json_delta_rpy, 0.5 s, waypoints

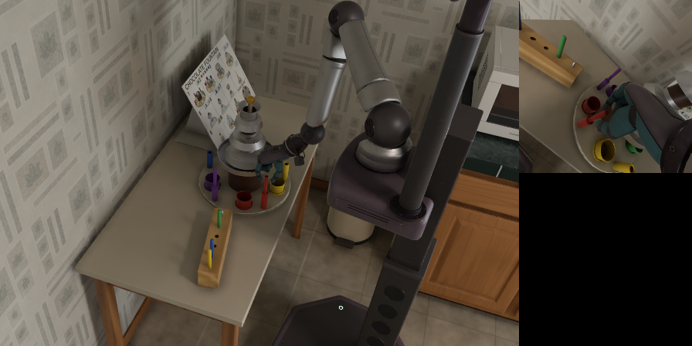R 408 -65 147, 5 3 -100, 94 34 6, 13, tips 15 27 124, 15 67 125, 7 44 72, -10 41 65, -22 40 58. Base. Camera -116 1192 1398, 30 -68 -67, -89 -46 7

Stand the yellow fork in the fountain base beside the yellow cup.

{"arm": {"position": {"x": -0.3, "y": 2.6, "z": 29.1}, "thumb": {"thumb_x": 0.4, "thumb_y": -0.4, "thumb_z": 0.0}, "index": {"index_x": -0.1, "index_y": -0.4, "index_z": 0.0}, "middle": {"middle_x": -1.0, "middle_y": 0.0, "middle_z": 1.5}, "ring": {"ring_x": 0.0, "ring_y": -1.0, "ring_z": 1.0}, "little": {"little_x": 0.4, "little_y": -0.5, "little_z": 1.3}}}
